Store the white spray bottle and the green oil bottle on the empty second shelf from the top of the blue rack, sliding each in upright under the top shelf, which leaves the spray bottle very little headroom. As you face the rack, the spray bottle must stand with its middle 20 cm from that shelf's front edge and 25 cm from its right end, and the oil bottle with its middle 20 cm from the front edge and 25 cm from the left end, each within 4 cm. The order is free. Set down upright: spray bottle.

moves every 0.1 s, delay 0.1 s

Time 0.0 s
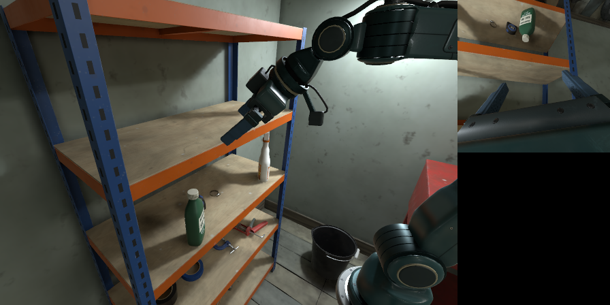C524 R502529358437569537470523407110

hold
R499504501503497499500
R498510504507492498500
R497518507513486496500
R495525510519480494500
R494532512524476492500
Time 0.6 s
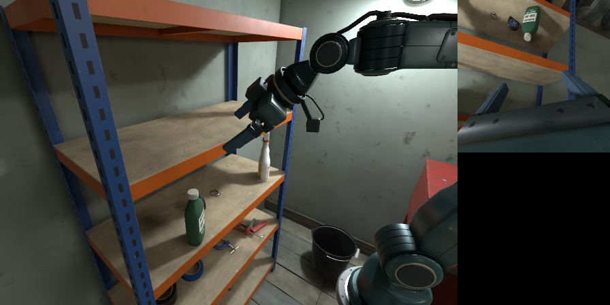C524 R500536361434566537488539409110

R493535514527473491500
R493536514528473491500
R493537514529472491500
R494537513529473491500
R494536513528474491500
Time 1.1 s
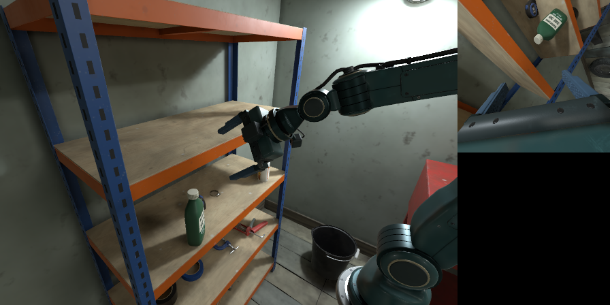C524 R497554368427559534533575442110

R495535512527475491500
R495535512527475490500
R495535511527476490500
R495534511526477490500
R495534511526478490500
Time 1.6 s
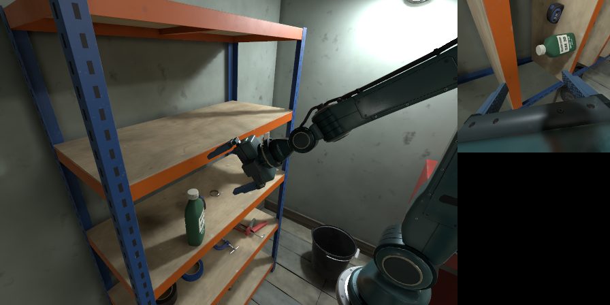C524 R494572374422556529559580505110

R496534511526478490500
R496534511526478491500
R495533512525478491500
R495534512526478491500
R495534512526478491500
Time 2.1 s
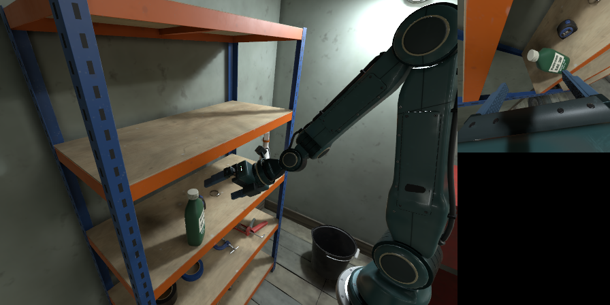C524 R491589380421556524558557559110

R495535512526478492500
R495535512526478492500
R495537513526478492500
R495538513526478493500
R494541513523479494500
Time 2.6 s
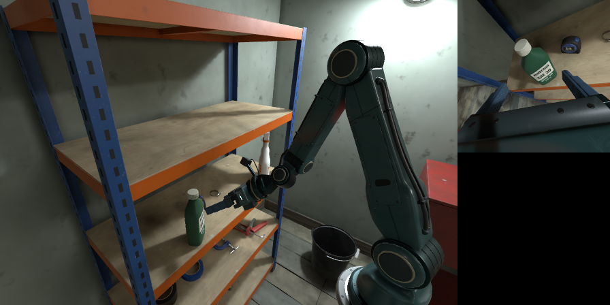C524 R489606386420556519536520591110

R494541513518480496500
R495535511512483498500
R497527508507488499500
R498516504504493500500
R499507502
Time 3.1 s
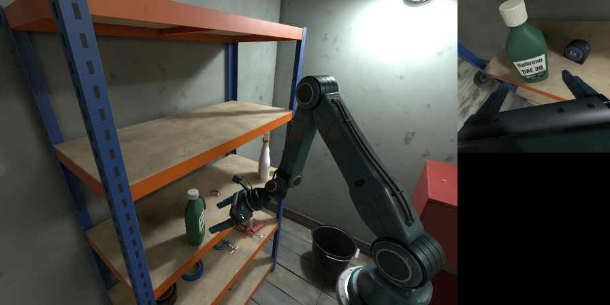C524 R487621390418556510512500599110

hold
hold
R499500500
R491502501
R481504502500499500500
R471505503
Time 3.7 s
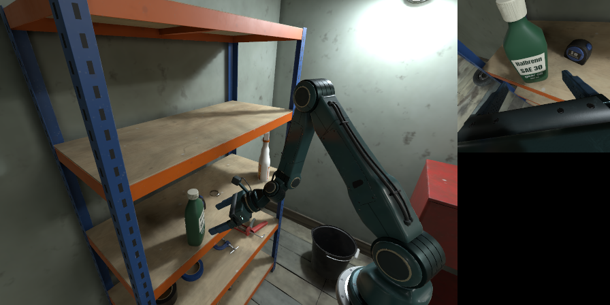C524 R484622391418556510512500599110

R466505504500499500500
R468505504
R473504503
R478502502
R482502502
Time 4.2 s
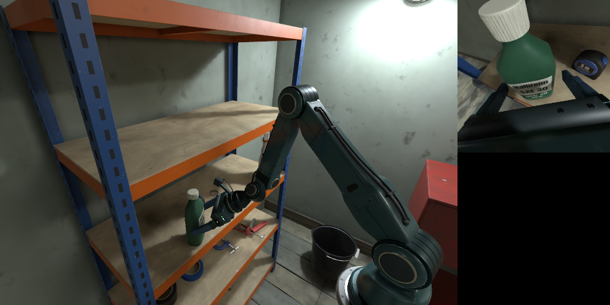C524 R470624392418556509510500599110

R489501501
hold
hold
R501500501500500500460
R501500501500500500460
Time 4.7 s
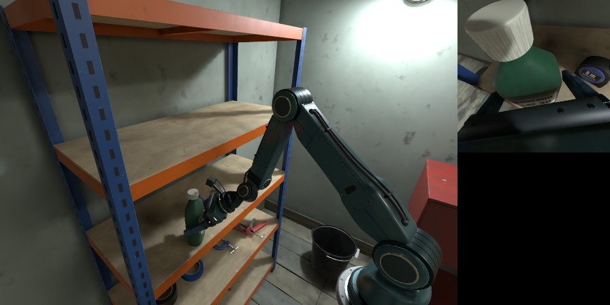C524 R466625393418556509510500599110

R500500500500500500460
hold
R500500500500500500460
R500500500500500500490
R500499500500500500490
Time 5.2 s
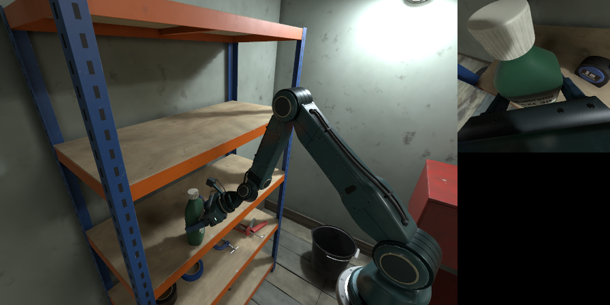C524 R466625393418556509510500599085

R500493500500500500490
R500486500
R500482500
R500483500
R500489500
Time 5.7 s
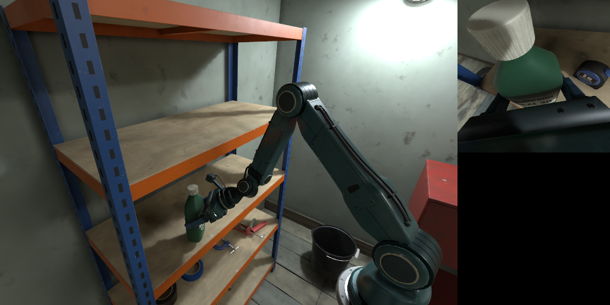C524 R466619393418556509510500599085

hold
hold
hold
R507495496
R514489490500501501500
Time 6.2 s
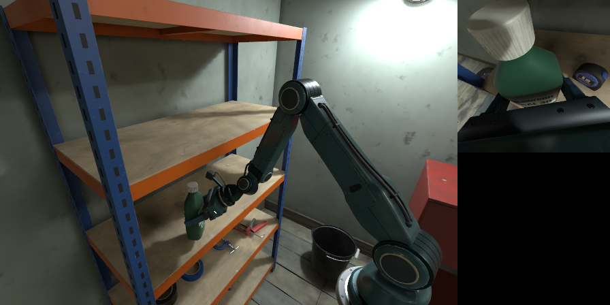C524 R468617392418556509510500599085

R522482483500503501500
R527477479500503500500
R532472475500503500500
R534467474500504500500
R532463475500505500500
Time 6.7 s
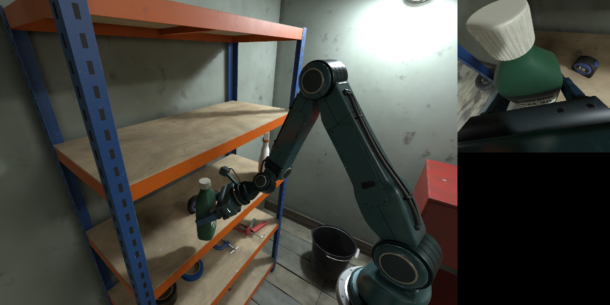C524 R480606382418556513516500599085

R528458479500505500500
R522452484500505500500
R517447489500505500500
R511443493500506501500
R508442496500507501500
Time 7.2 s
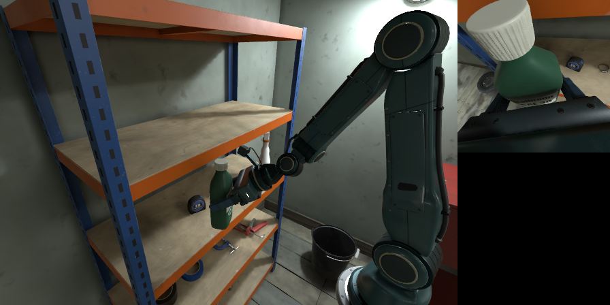C524 R491583374420556520524500597085

R505441498500508501500
R503441501500509500500
R501440502501509501500
R500441503501509501500
R498442504500509501500
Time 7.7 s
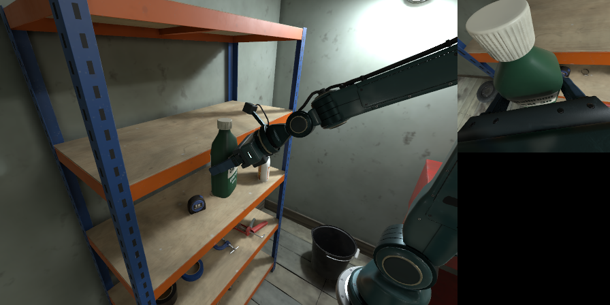C524 R493552374424556533540500592085

R495444507500509501500
R491451510500508501500
R487461512500506500500
R486474512500504500500
R488484510501503501500
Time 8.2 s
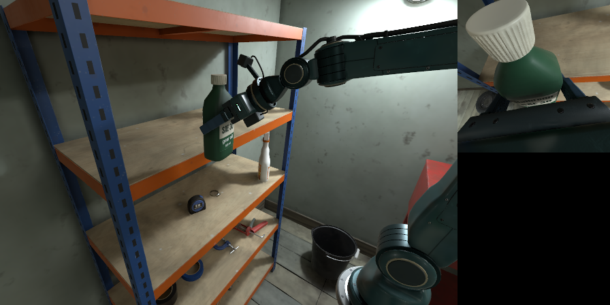C524 R488533379428557540549500587085

R493492506
hold
R500499501500500500500
hold
R500499500
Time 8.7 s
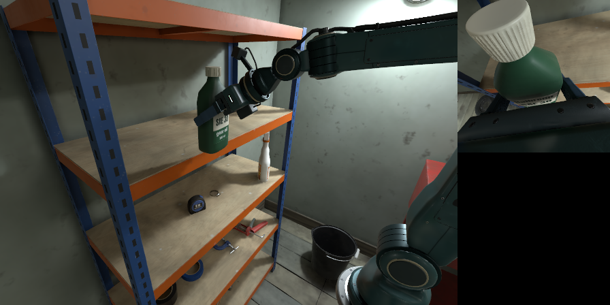C524 R486531381428556542551500586085

R496499503
R489499508
R479500517500501500500
R470499524
R463499529500502500500
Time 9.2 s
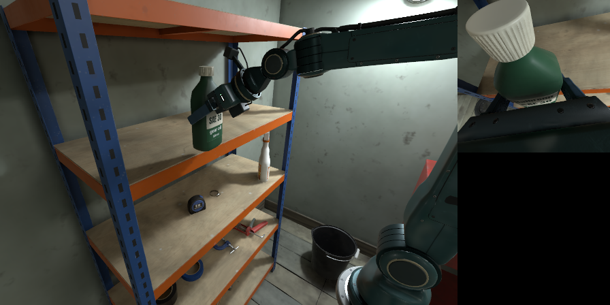C524 R477531388429556542551500586085

R459499532
R457499533500502501500
R457499535500502501500
R458499534501502500500
R458499534501502500500
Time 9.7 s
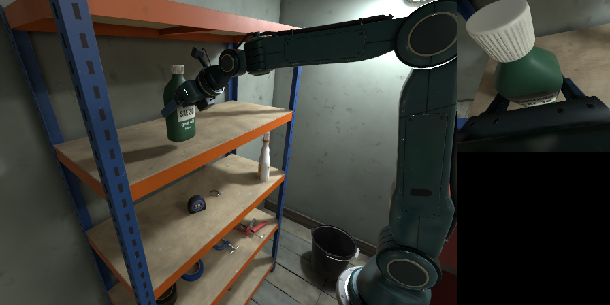C524 R455531405431556545554500584085

R458499533500502501500
R461499531500502501500
R468499526
R476501519501501500500
R485505513
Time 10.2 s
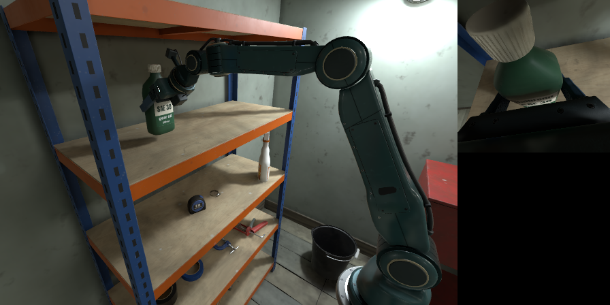C524 R440532417432556547556500583085

R492510507
R497513503
R500513500
R500509500
hold
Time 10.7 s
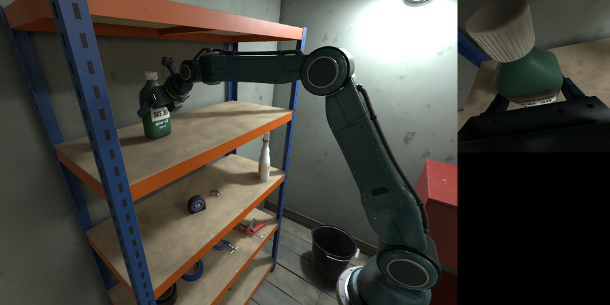C524 R437537419432556547556500583085

hold
hold
R500500500500500500525
hold
hold
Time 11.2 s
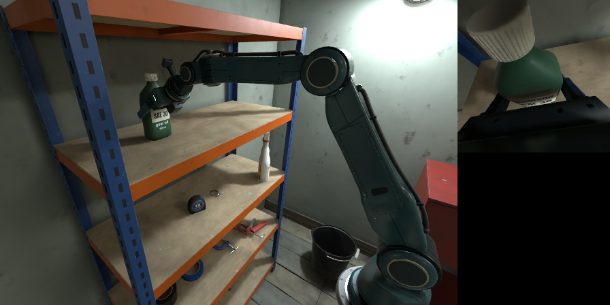C524 R437537419432556547556500583085

hold
hold
hold
hold
hold
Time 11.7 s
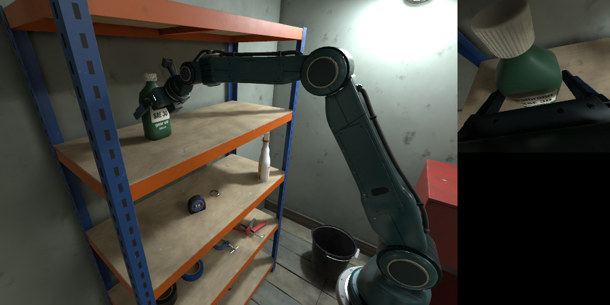C524 R437537419432556547556500583110

R508500494
R518500488
R529498480
R536499477500501500500
R544501477500504500500
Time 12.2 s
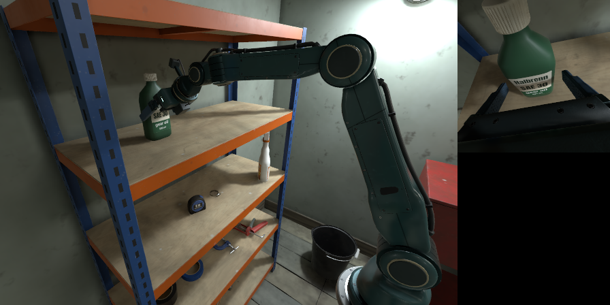C524 R448537412432555547557500582110

R550505480500507501500
R555508485500509501500
R558510489501510501500
R559512493501510500500
R560513495501510501500
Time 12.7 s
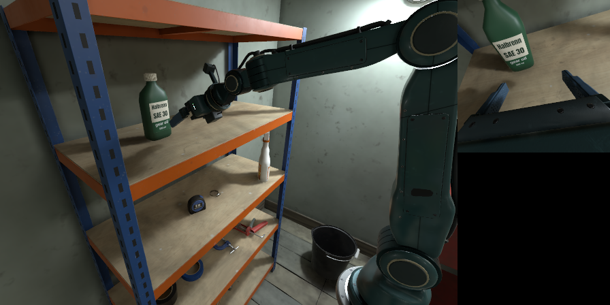C524 R474541405438554557568500573110

R559514497501510501500
R559515497501509501500
R558516499501509501500
R558518501500510501500
R556523505500512501500
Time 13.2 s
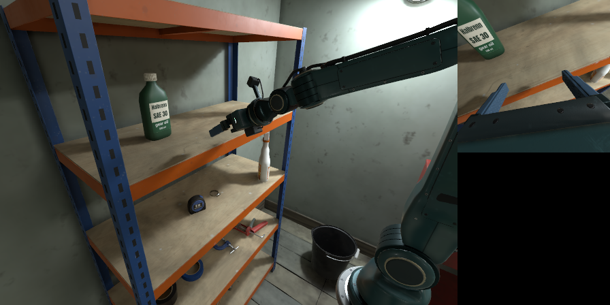C524 R506550405448551569580501560110

R551527510500512500500
R546534517501513499500
R541539523501515498500
R534542529500515498500
R528542534500515499500
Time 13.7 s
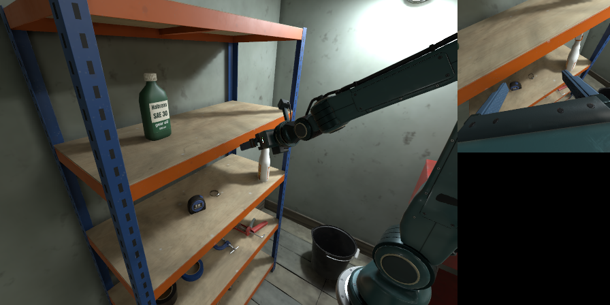C524 R525565414464551578591500542110

R523542538500515499500
R518541540500515500500
R515540543500514500500
R513539544500512501500
R512539545500511500500
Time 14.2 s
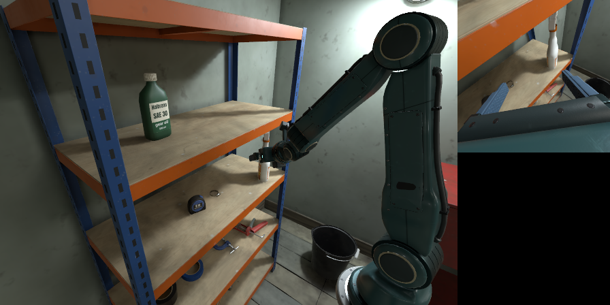C524 R535586434484551584598500519110

R510538544500510500500
R510539545500509500500
R510538545500509500500
R510538545500508500500
R509537544500507500500
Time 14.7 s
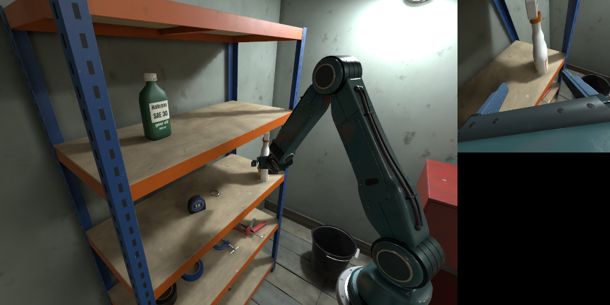C524 R540607459499551586600500502110

R509535541500506500500
R507531537500505500500
R506524529500504500500
R504516520
R501508510500501500500
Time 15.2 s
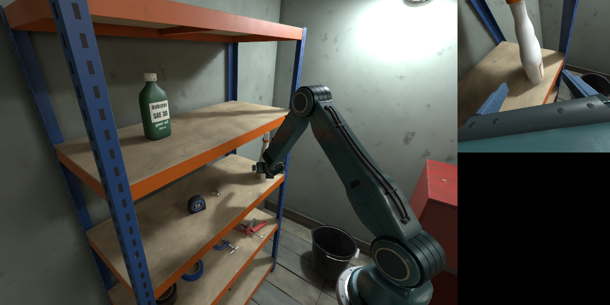C524 R543619473504551586600500495110

R500503504
hold
hold
R501502509
R501505518
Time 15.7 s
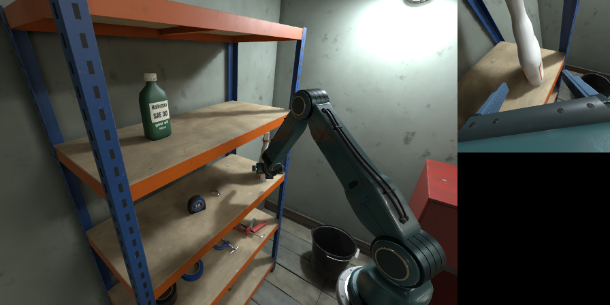C524 R544620476505551586600500495110

R502507527
R502508532
R502507536
R502506535
R502504530
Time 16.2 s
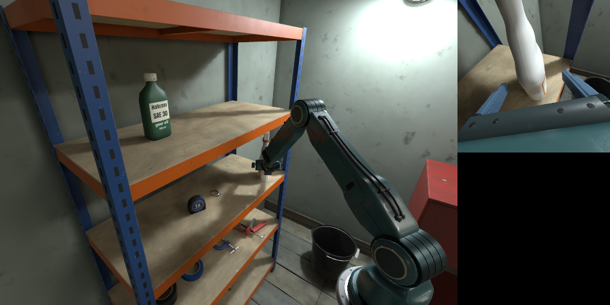C524 R544623491505551586600500495110

R502503524
R501502520
R501502517
R501501511
hold
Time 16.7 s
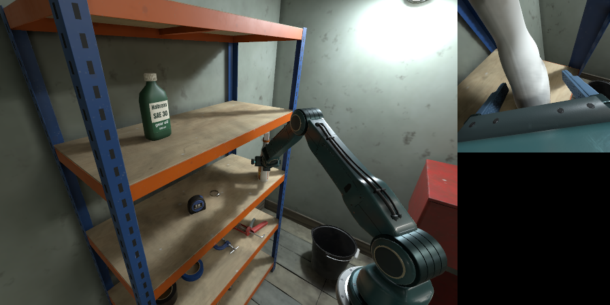C524 R545625500505552586600500495110

hold
R499500500500500500460
R499500500500500500460
R500500500500500500460
hold
R500500500500500500460
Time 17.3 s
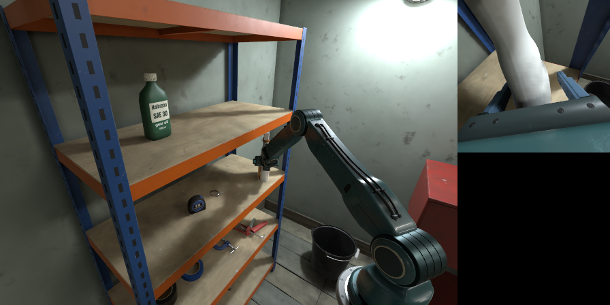C524 R545625500505552586600500495071

R500500500500500500460
R500500500500500500490
R500500500500500500490
R500499500500500500490
R500495500
R500490500
R500485500
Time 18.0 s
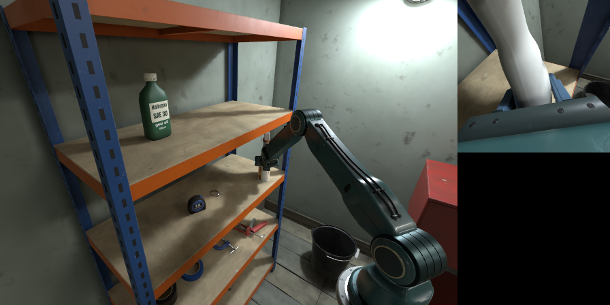C524 R545624500505552585600499495057

R500483501
R500488500
hold
hold
hold
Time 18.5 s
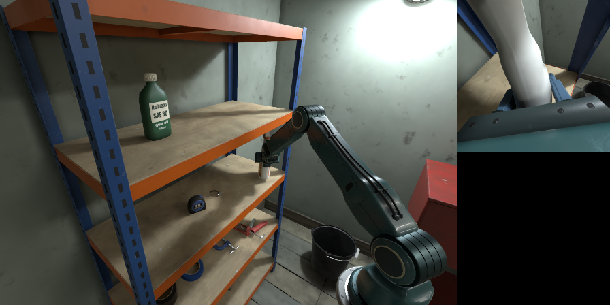C524 R545620500505552585600500495057

hold
hold
R499497500
hold
R500497500
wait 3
R507498493501501500500
